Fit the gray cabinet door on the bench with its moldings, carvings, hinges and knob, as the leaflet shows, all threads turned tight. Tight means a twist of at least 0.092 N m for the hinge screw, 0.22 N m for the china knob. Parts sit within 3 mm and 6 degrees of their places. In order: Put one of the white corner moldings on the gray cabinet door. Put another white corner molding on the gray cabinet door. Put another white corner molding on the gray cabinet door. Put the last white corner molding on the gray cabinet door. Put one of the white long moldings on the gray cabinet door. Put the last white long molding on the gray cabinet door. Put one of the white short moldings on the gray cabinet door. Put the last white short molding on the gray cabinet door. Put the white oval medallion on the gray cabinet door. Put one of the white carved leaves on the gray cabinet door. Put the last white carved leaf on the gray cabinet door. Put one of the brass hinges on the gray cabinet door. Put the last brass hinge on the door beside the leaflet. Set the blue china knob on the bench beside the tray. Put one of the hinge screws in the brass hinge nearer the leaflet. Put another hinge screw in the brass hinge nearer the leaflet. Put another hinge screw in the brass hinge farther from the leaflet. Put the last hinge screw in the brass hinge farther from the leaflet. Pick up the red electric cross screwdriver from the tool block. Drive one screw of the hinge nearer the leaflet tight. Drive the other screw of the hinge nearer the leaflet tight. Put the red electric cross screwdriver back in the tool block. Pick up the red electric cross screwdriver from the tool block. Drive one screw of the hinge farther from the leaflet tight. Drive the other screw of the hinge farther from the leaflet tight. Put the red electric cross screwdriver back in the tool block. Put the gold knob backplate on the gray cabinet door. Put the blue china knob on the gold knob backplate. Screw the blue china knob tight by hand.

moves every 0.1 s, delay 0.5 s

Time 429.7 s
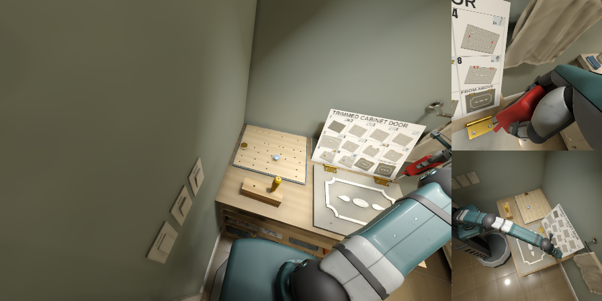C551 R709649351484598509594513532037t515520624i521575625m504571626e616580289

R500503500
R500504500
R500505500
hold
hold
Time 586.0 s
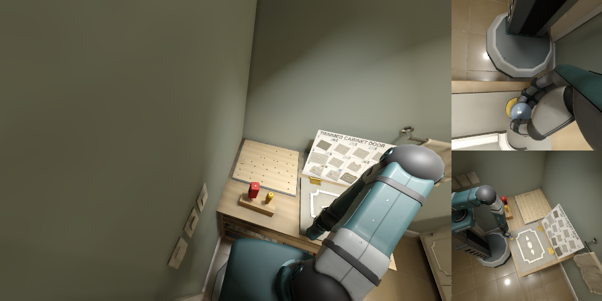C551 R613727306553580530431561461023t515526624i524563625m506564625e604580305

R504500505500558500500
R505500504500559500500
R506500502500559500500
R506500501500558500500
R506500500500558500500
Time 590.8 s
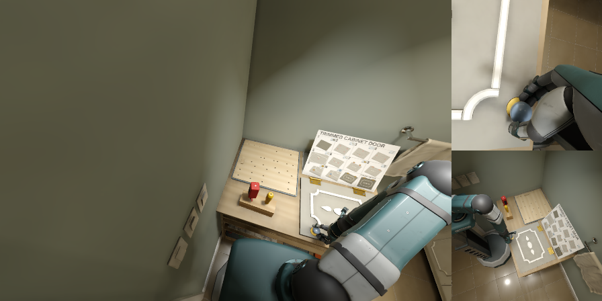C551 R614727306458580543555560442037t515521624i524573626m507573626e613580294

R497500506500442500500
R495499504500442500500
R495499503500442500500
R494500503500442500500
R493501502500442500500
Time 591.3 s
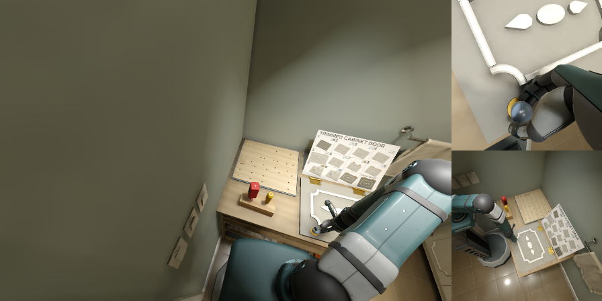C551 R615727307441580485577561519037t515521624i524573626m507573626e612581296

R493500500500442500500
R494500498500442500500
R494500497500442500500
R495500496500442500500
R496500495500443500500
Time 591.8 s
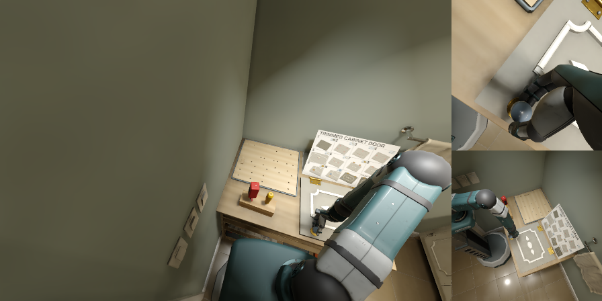C551 R614727307490580441513560579037t515521624i524573626m507572626e606581304

R497500494500442500500
R498500494500442500500
R499499494500442500500
R501499493500442500500
R502500494500446500500
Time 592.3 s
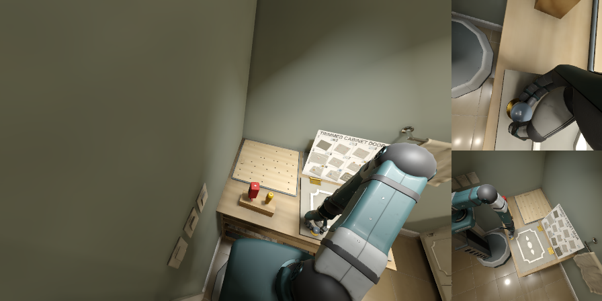C551 R613727307547580462438560551037t515521624i524573626m507573626e602580307

R502500497500466500500
R500500499500487500500
hold
hold
R500501500
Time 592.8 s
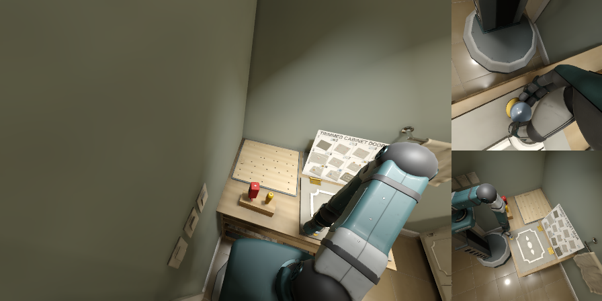C551 R613727306557580521425560472037t515521624i524573626m507573626e604580305

hold
R500501500
hold
hold
hold
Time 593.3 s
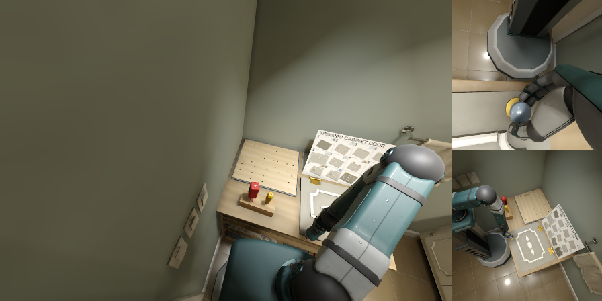C551 R613727306551580532433560457037t515521624i524573626m507573626e604580305

Rt500506500i500494500m500494500
hold
Ri500494500m500494500
Rt500499500i500494500m500494500
Rt500499500i500494500m500494500
Ri500494500m500497500
Rt500503499i500498499m500498499
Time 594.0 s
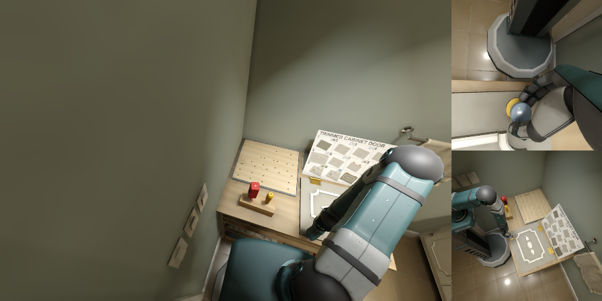C551 R613728306551580532433560458032t515523625i524570626m507570626e604580305

Rt501519495i498492497m499491496
Rt503533489i497485494m499484493
Rt503532489m499484492
Rt504532488i498484494m499482491
Rt503530490i498485495m499483492
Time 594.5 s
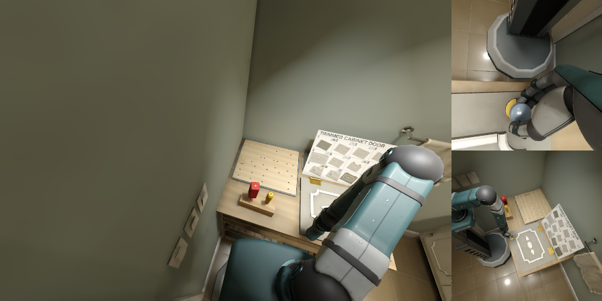C551 R613728306551580532433560457023t515525624i524562625m506564626e604580305

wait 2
Rt504534487i497483493m499482491
R500500502500511500500t505539482i496480491m499479489
R499500504500532500500t505541481i496479491m500478489
R498500506500549500500t504536484i496480491m501482491
R499501506499555501500t505539482i496477490m500480490
R501500505499555501500t502540482
R501500506500555500500
R502500507500555500500t504539482
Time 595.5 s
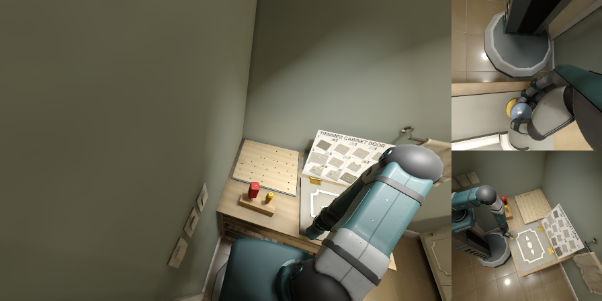C551 R613727306557580522426561472020t515527624i524562626m505562625e603580306

R504500507500555500500
R505500506500555500500
R506500505500555499500
R507500503500555499500
R507500501500555499500t504539482m506481490
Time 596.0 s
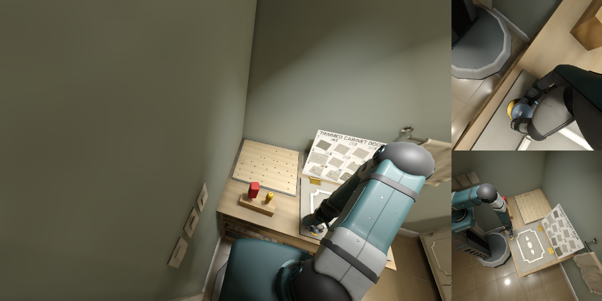C551 R613727306549580465435560546019t514527624i520563625m499560625e602580307

R507500500501555499500
R507500498501555499500t503536484i500478491m504482491
R503500498500543499500t503538484
R501500499500522500500t503539482i498477490m501481490
R500500499500506500500
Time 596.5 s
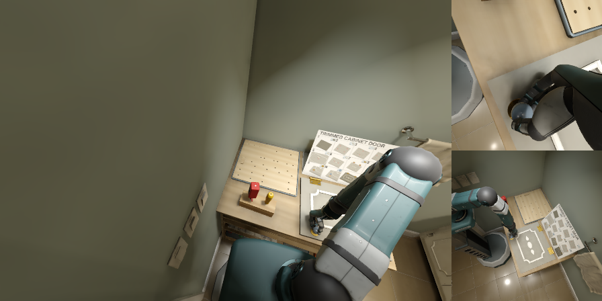C551 R614727307497579439503561579020t513527624i520563625m501561625e606582304

Rt505539482
hold
hold
hold
hold
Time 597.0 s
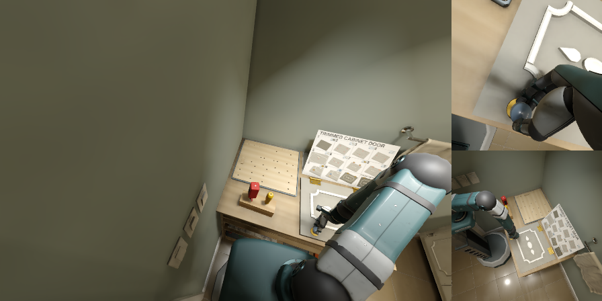C551 R615727307464580451547561564020t513527624i526562625m506562625e609582301

R499500499t502534486i493480492m498484493
Rt500515496i497492497m499493497
Rt500499500i501500500m500501500
Rt500497500i502502500m501503500
Rt500495500i501504500m501504500
Rt500492500i499511499m500509500
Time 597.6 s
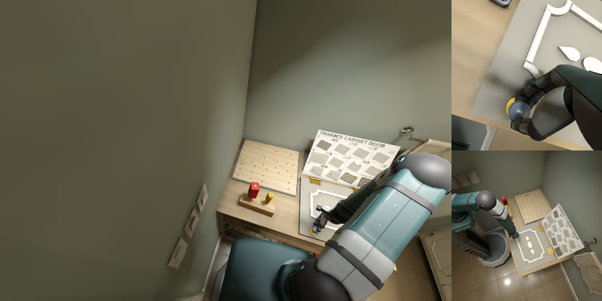C551 R614727307464580451547560564020t515527624i527562626m507563625e609582300

Rt501494500i497510499
Rt501499500i497505499m499507500
Ri498500500m499507501
Rt500502500m499507501
Ri499499500m499508501
Rt500501500i499500500m499508502
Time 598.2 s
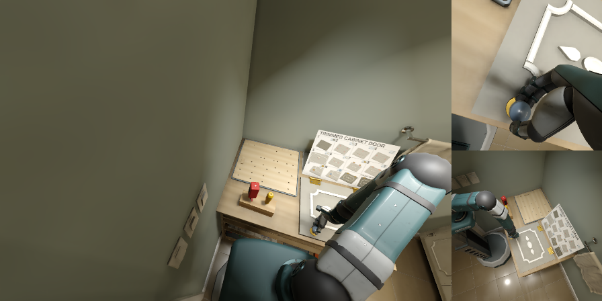C551 R614727307464580451547561564034t514520624i527570625m507567624e609582300

R501501501500499500500m499508502
R499501502500483500500m500508502
R497501503500461500500
R495502504500448500500m501508501
R494501502499445500500m500503500
R493500499499445500500m500499500
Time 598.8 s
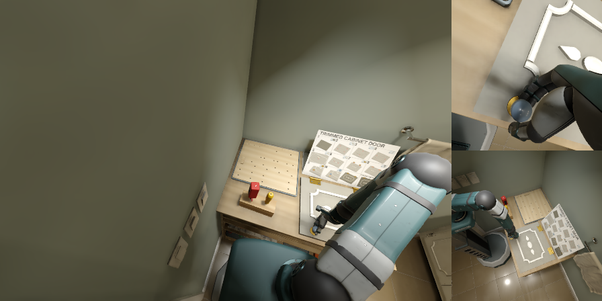C551 R614727307464580451547560564035t515521624i524572625m506570624e609581300

R494500498500445500500
R494500497500445500500m501497500
R495500496499445500500m501497500
R496500495499446500500
R497500494500446500500
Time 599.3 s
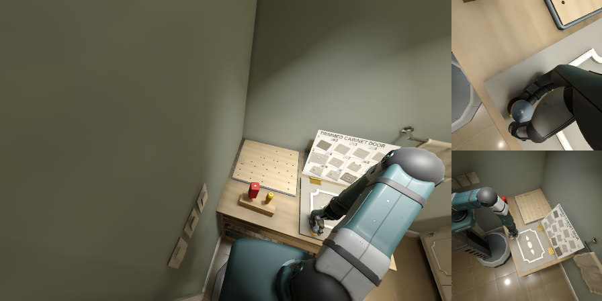C551 R614727307507580440490560579038t515521624i524572625m506576626e606581304

R498500494500445500500
R500500494500445500500
R501500494500446500500
R502500494500447500500
R502500496500463500500
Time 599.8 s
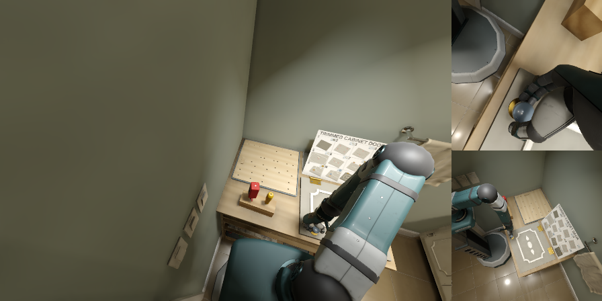C551 R613728307554580473428560536036t515521624i524572625m507572626e602580307

R500499499500484500500
hold
R500500500
hold
R501501501
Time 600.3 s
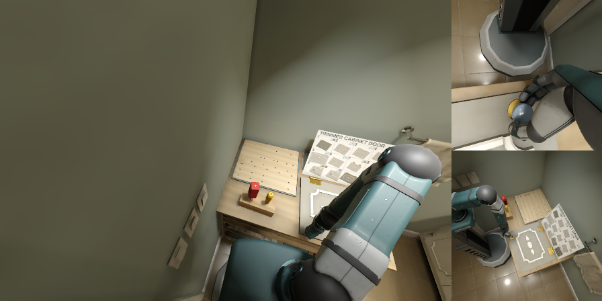C551 R613728306552580531431560459036t515521624i524572625m507572625e604580305

R500501502
hold
hold
R500500500500499500500
hold
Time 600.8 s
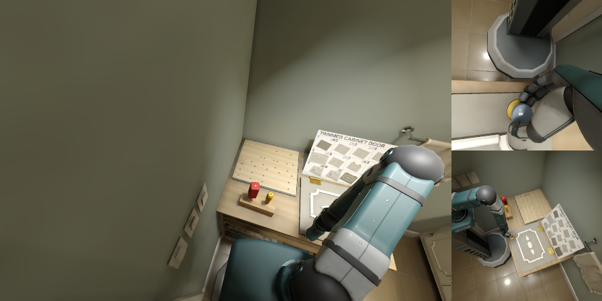C551 R613727306551580532433560457036t515521624i524572625m507572625e604580305

hold
Rt500502500i500497500m500496499
Rt500504500i500496500m500494499
Ri500496500m500495500
Rt500504500i500496500m500496500
Rt500498500i500496500m500496500
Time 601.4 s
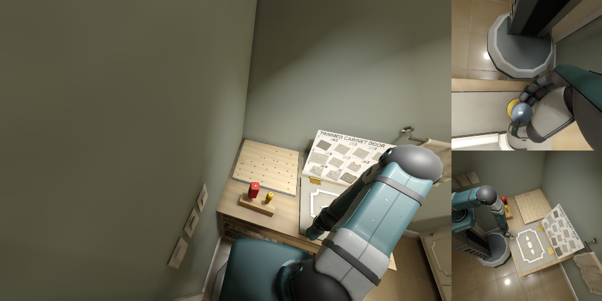C551 R613728306551580533433560457036t515521624i524572625m507572625e604580305

Ri500496500m499500500
Ri500496500
Ri500496500m500501500
Ri500496500
Rt500505499i500499499m500498499
Rt502522495i498491497m499490497
Rt503536488i497484494m499483493
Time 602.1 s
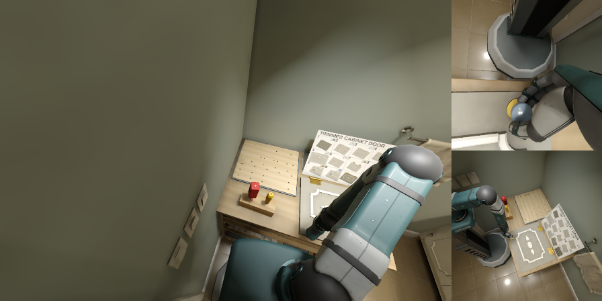C551 R613728306551580533433560457028t515522624i524564625m506566625e604580305

Rt503529490i498486495m500486494
Ri498485495m500485494
Rt503530489i498484494m500483493
Rt503534487i497482493m499481492
Rt503537484i496480492m499480491
R501501500500502500500t504539482i496480491m499479489
R500501502500516500500m499479490
R499501504500533501500
R499501505500544501500
R500501506500547500500
